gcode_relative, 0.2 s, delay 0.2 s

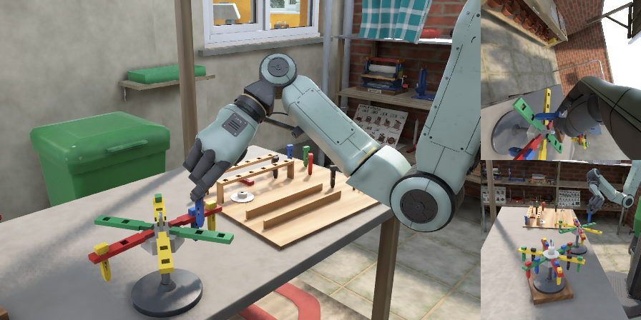R 379 354 249, 35 43 -83, -72 69 6, 0, tips 19 44 148, 21 71 150, 8 54 76, -13 51 67. Base. Camera -337 587 582, 86 -38 -34, -41 -91 -2

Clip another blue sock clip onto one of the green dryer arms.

G4 P0
